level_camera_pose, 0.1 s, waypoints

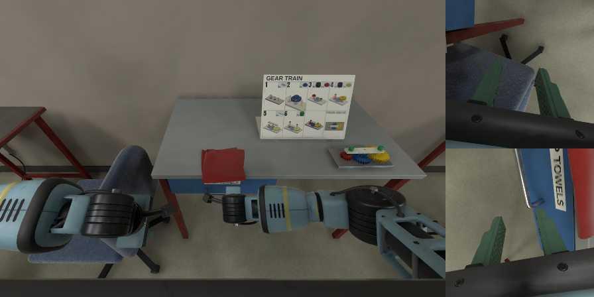R 34 648 363, 1 82 57, 1 -57 82, 38. L -201 514 219, 0 94 34, -1 34 -94, 41. Base. Head 0 45. Camera 1429, 0 71 71, 100 0 0
R509662341501582557501443582038 L450628305500594534499534406041 B500500500 E500500

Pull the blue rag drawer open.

R499674351500580560501440580038 L450629305500594533499533406041 E501500
